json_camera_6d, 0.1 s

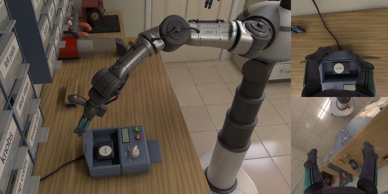R 268 -374 1034, -2 76 64, -60 51 -62, 83, tips 0 -50 96, 8 49 97, -8 49 97. L -189 85 752, -53 70 49, -1 -58 82, 33, tips 0 22 96, 8 -19 96, -8 -25 97. Camera 697, 2 -77 -64
{"right": {"position": [0.268, -0.374, 1.034], "rotation": [0.800, 0.399, -0.449, -0.600, 0.506, -0.619], "gripper": 0.083, "thumb": [0.000, -0.050, 0.096], "index": [0.008, 0.049, 0.097], "middle": [-0.008, 0.049, 0.097]}, "left": {"position": [-0.189, 0.085, 0.752], "rotation": [-0.850, -0.428, -0.309, -0.007, -0.577, 0.817], "gripper": 0.033, "thumb": [0.000, 0.022, 0.096], "index": [0.008, -0.019, 0.096], "middle": [-0.008, -0.025, 0.097]}}

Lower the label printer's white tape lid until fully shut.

{"right": {"position": [0.269, -0.375, 1.034], "rotation": [0.800, 0.399, -0.449, -0.600, 0.506, -0.620], "gripper": 0.083, "thumb": [0.000, -0.050, 0.096], "index": [0.008, 0.049, 0.097], "middle": [-0.008, 0.049, 0.097]}, "left": {"position": [-0.172, 0.083, 0.753], "rotation": [-0.849, -0.427, -0.310, -0.008, -0.577, 0.816], "gripper": 0.015, "thumb": [0.000, 0.012, 0.093], "index": [0.008, -0.013, 0.094], "middle": [-0.008, -0.013, 0.095]}}
